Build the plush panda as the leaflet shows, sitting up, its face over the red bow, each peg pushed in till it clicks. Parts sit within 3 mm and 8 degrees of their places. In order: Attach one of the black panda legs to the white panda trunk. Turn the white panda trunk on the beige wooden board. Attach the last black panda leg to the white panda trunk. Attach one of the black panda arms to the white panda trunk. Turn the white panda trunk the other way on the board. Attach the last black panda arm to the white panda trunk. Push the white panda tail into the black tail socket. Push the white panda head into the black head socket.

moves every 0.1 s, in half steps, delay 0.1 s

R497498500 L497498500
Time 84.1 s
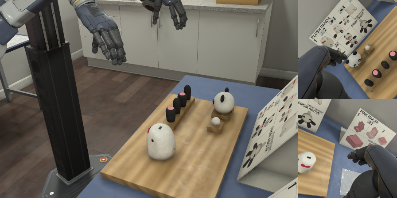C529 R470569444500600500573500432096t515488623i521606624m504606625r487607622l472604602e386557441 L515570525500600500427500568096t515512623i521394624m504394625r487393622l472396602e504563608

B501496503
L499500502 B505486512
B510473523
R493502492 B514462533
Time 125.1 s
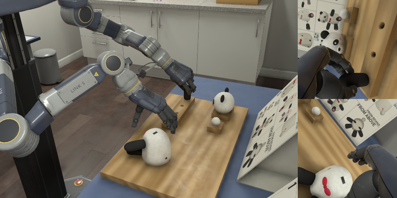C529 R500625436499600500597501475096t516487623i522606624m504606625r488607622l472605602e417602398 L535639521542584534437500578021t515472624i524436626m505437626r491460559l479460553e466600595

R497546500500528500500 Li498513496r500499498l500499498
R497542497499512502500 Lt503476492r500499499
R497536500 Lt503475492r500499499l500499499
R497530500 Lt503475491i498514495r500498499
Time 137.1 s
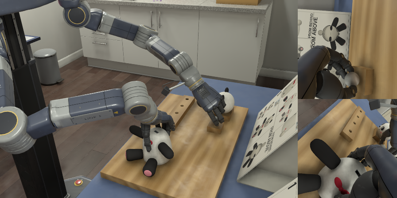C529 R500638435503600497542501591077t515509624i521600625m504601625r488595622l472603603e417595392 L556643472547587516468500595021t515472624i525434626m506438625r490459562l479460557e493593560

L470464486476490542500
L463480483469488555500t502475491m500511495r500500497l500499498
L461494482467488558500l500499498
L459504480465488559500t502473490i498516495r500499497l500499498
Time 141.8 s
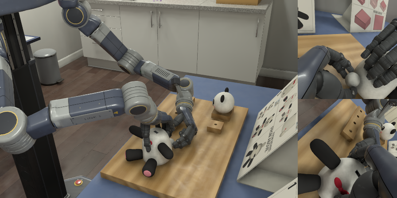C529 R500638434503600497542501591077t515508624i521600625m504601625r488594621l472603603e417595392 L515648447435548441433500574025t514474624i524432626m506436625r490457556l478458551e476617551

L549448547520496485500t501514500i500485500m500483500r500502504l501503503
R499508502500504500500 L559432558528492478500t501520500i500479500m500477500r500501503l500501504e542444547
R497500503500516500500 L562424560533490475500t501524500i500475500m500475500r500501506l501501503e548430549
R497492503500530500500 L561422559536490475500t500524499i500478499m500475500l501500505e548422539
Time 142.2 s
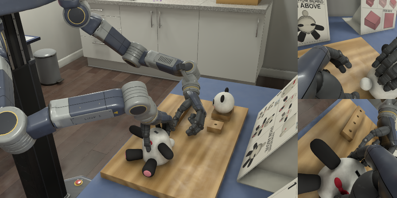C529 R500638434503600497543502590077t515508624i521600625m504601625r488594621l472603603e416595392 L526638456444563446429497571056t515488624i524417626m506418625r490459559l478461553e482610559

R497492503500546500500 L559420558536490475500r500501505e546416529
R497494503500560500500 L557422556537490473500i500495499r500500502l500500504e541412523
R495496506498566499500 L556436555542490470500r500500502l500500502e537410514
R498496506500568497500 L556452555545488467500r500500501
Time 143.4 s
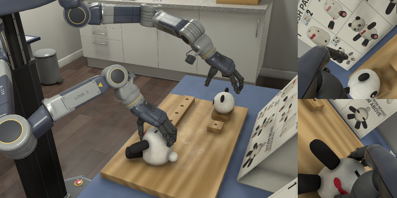C529 R501636436497600497596502473077t515508624i521600625m504601625r488594621l472603603e416603398 L566626493513595527410500544096t515512623i524395625m506393625r490460566l478461560e499573562

R499508502500520500500 L503552515
R497514500 L503540512
R497510500499500502500 L501532508e497510500
L499526507
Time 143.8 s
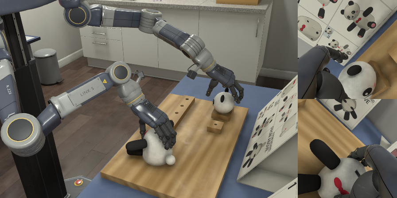C529 R501638437497600497592501461077t515508624i521600625m504601625r488595621l472603603e418604400 L567636497513595528410500543096t515512623i524395625m506393625r490460566l478461560e498577563

hold
L499504502
R496508499
L498498499
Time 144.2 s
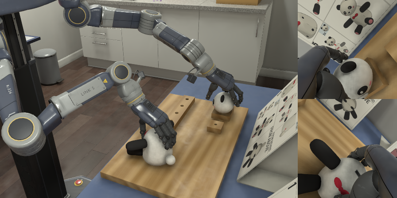C529 R501638437496600496592502461077t515508624i521600625m504601625r488595621l472603603e418604400 L567639497513595528410500543096t515512623i524395625m506393625r490460566l478461560e498578563

Rt500525497i500486502m501493501r500496501 Lt500491501i500505501m500505500
R496506499t500509500i500495501m500498500r500499500 Li500506501
R496504499t500499500i500501500m500501500r500501500e499496494 Lt500492501i500503500m500505500
R497500500t500498500i500502500m500502500r500502500 Lt500494500i500498499m500505500
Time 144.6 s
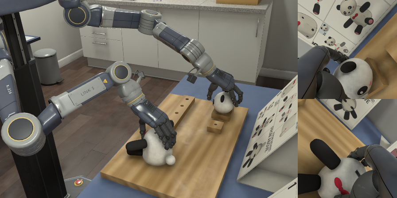C529 R501638437496600496592502461079t515507624i521601625m504602625r488595621l472603603e418604400 L567639497513595528410500543088t515504624i523404627m506398625r490460566l478461560e498578563

R497496500t500497500i500500501m500503500r500503500 Lt500494500m500505500
R497484500t500497500i500500501m500504500r500504500 Lt500495500m500505500
R496468499t500485499i500504499r500507500 Lt500494500i501492498m500505500
R496450499t501481498i500504499r500506500l500501500 Lt500494500m501505500
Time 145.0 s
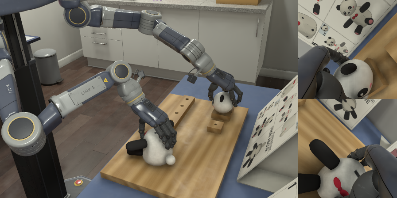C529 R501636437496600496592502461085t515504624i521603625m504605625r487599622l472603603e419603399 L567639497513595528410500543080t515498624i523404627m506403625r490460566l478461560e498578563

R495442496501496498500t501486498r500506500 Lt500500501m501505500
R490450484501486493500t500495499m500500501e482484475 Lt500499500m500501500
R480464471502474488500e452496464 Lt500489500i499504501m500504500r500500499l501500499
R473474466503468484500t500501500i500499500l500502499e429510464 Lt501478499i499509503m500508500r500500497l501500497
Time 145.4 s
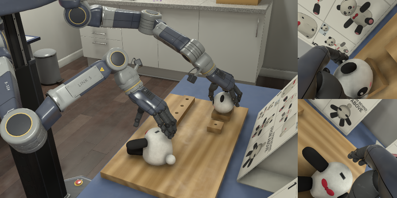C529 R500626435499600496594500466096t515486622i521606624m504607625r487607622l472603603e419599397 L567639497513595528410500543080t515496625i524397625m507407625r490460566l478461560e498578563

R473484463504468483500e419518471 Lt501475498i499511503m500512500
R474490462503468484500t500501500 Lt501479498m500514499r500500497l501500497
R474496462503466484500 Lt501479497m500516498r500500497
R475498464503466484500 Ll500500498
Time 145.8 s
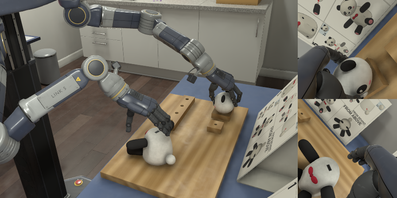C529 R495621427511599499599489489096t515488623i521605624m504607626r487607622l472604602e402602390 L567639497513595528410500543072t515491625i523403627m506406625r490460563l479461557e498578563

R473500463503466484500 L497496500m500515499r500500497l500500498
R473504463503466484500 L497474500l500500498
R474504462504466483500 L494446495r500499497l500499498
R474504462504466483500 L472428475500506500500
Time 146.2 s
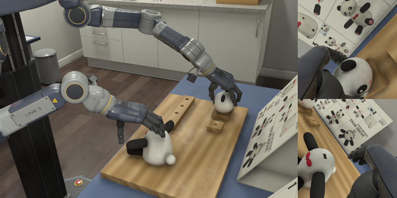C529 R490622419523597505596477515096t515488623i521605624m504607626r487607622l472605602e384606389 L567637497513595528410500543071t516491624i523403627m506406625r490460560l479461554e498577563

R474508462503466484500 L445422451500510500500e509460492
R474508462503466484500 L430424437500512500500r500499498l500499498e512460479
R476506460503466484500 L424434429502512501500e511468470
R477506461503466484500 L419442425500514503500e511474460
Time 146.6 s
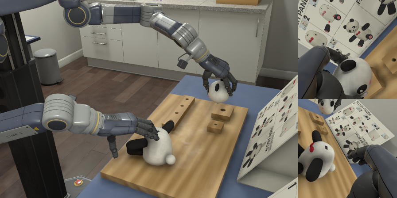C529 R485623411532594515586465537096t515488623i521605624m504607626r487607622l472605602e374608391 L558621488515595527413501549071t516491624i523403627m506406625r490459557l479459552e500569562

R476508463503466484500 L418448424499514502500r499498499l500499500e511474455
R476508463501466483500 L414462421499514502500e510478446
R478506464501466483500 L411474419499516502500e508486439
R481504472502472488500e515494494 L411486419500516500500e505494433
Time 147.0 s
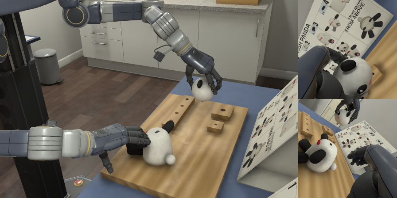C529 R481625403539589525568454557096t515488623i521605624m504607626r487607622l472605602e373610393 L540610471517595524418500558071t516491624i523403627m506406625r490457556l478458551e502564553

R487502482502482491500e516490493 L411496419500516500500e502498427
R493500492499490494500 L411504419500516503500e497502423
L413504420499516502500e493502420
R499500502 L428504437499512502500e491502434
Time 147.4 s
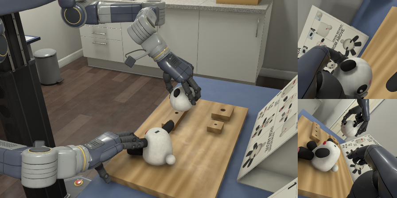C529 R478625398541585533555448565096t515488623i521605624m504607626r487607622l472605602e376608392 L520609452520595522426499568071t516491624i523403627m506406625r490457556l478458551e502563537

L448504456499508502500e492502453
L473500479
L493498497500502500500t499479498i501505501
hold
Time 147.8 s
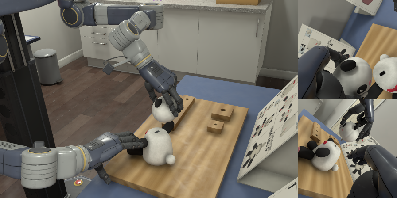C529 R478625398541585532555449566096t515488623i521605624m504607626r487607622l472605602e376609391 L508610441520596521431499572071t516491624i523403627m506406625r490457556l478458551e500563527

hold
hold
hold
hold
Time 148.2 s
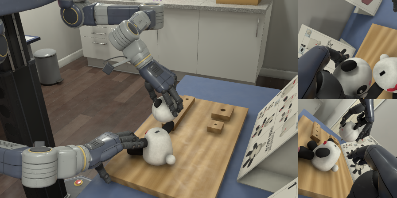C529 R478625398541585532555449566096t515488623i521605624m504607626r487607622l472605602e376609391 L509610441520596521431499573071t514491624i524404627m506406625r490457556l478458551e500563527

R499498504 L499498504t501478498
hold
hold
hold
hold
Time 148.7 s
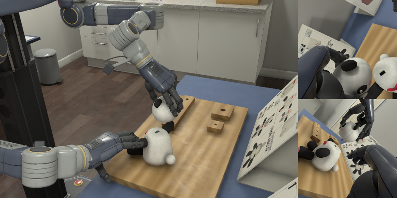C529 R478625398541585532555449566096t515488623i521605624m504607626r487607622l472605602e376609391 L509610442520596521431499573071t514491625i524404627m506406625r490457556l478458551e501563527

L491500498497500500500
L484500495494500501500t502479498i499504501m499516499
L475500490494500501500
L470504486493500502500
L472512487493500502500
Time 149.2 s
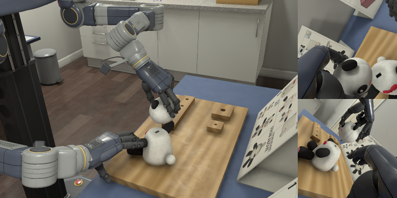C529 R478625398541585532555449566096t515488623i521605624m504607626r487607622l472605602e376609391 L506610440520596518431501573071t515491625i523403627m506406625r490457556l478458551e500564526

R500500503 L479518491493500502500
L490518497
L499516502
L503512503
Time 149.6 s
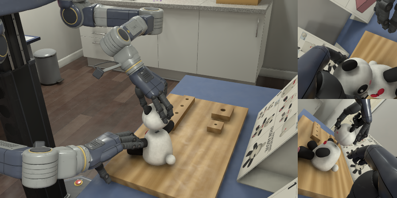C529 R478626398541585532555449566096t515488623i521605624m504607626r487607622l472605602e376609391 L501614437518597514431503572071t516491625i523403627m505406625r490457556l478458551e500567524

L503512503
L500514503
L499514502
L499516502
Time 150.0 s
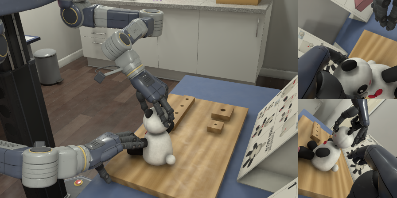C529 R478626398541585532555449566096t515488623i521605624m504607626r487607622l472605602e376609391 L502617437518597514431503572071t516491625i523403627m506406625r490457556l478458551e500569524

L497518503t500478497m500515499e498504496
L497516503
L497518503
L500518503
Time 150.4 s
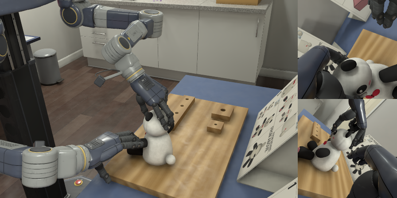C529 R478625398541585532555449566096t515488623i521605624m504607626r487607622l472605602e376609391 L502620437519597513431504572071t514491624i523403627m505406625r490457556l478458551e499570524

hold
hold
hold
L501510506
L501502506
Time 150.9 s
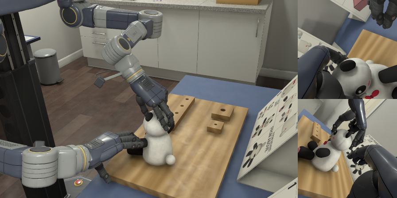C529 R478626398541585532555449566096t515488623i521605624m504607626r487607622l472605602e376609391 L502620436519597513431504572072t513491624i523403627m505406625r490457556l478458551e499570524

L501500506
L499500504
hold
hold
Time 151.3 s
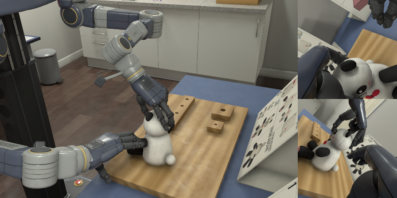C529 R478626398541585532555449566096t515488623i521605624m504607626r487607622l472605602e376609391 L502619437519597514431503572072t514491624i523403627m505406625r490457556l478458551e499570524

L499500504
hold
Lt502480498i500504501m501513499
Lt501491500i500502500m500506500
L499498504t500501500i500499500m499500500
Lt499502500i500499500m500498500
L497496503t499502500m500497500
Lt500503500i500499500m500496500
L499494502t500513500i500497499m500491500r500501502l500501501
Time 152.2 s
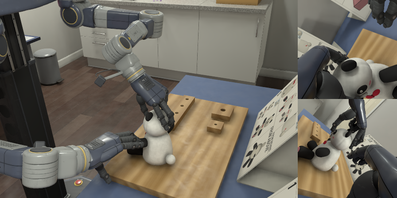C529 R478626398541585532555449566096t515488623i521605624m504607626r487607622l472605602e376609391 L502619437518597514431503572076t514494624i523402627m506404625r490457556l478458551e499569524

L496478499t501517499i500495499m500491500r500502506l501502505
L491454495t501514498i500494498m501494500r500501504l500501503
L488428506496502499500r501503504l501501505e505462507
L491410524488504498500i500497499r501502504l501501504e511458534
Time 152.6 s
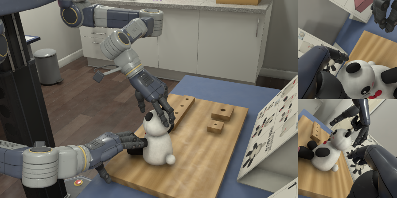C529 R478626398541585532555449566096t515488623i521605624m504607626r487607622l472605602e376609391 L500612436518597513431503573096t515511623i523397625m506394626r490459560l478459555e500565524

L508422557477506494500
L525454594465510492500i500499500r500500502l500500502
L533474616461512492500r499499501l500500501e495548686
L533478619459512493500r499499501e465558695
